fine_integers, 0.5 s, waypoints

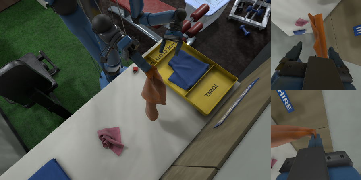R 570 -200 690, 96 4 -28, 28 -13 95, 5. L 464 108 384, 39 -81 -43, 89 22 39, 92. Base. Camera 781 -435 1206, -32 26 -91, 70 71 -4
56957,-20032,69002,15076,13637,11751,483,46432,10838,38412,14447,14492,-4237,9203,0,0,0

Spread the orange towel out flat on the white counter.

56936,-19956,69034,15058,13653,11732,0,46418,10908,38407,14445,14492,-4240,9203,-11,2,1
